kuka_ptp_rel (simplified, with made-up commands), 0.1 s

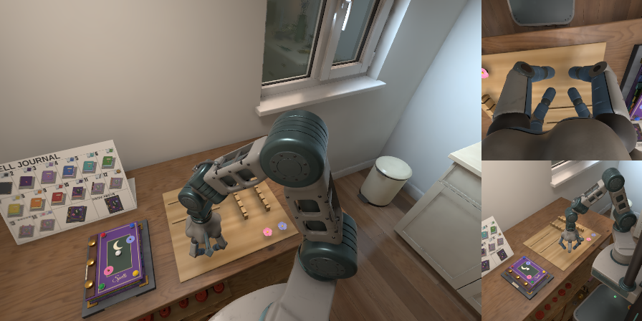R joints 49 -99 18 123 0 38 8, 376 125 105, 1 0 -100, 74 68 1, 42, tips 0 -31 157, 30 0 157, 0 31 157, -31 0 157. Torso joints 577. Base. Camera 18 136 794, 69 -24 -69, -33 -94 0

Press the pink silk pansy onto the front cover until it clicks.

PTP_REL {A1 2.61, A2 1.27, A3 -1.47, A4 2.41, A5 -0.05, A6 -0.90, A7 -4.52}
GRIP(42.0)
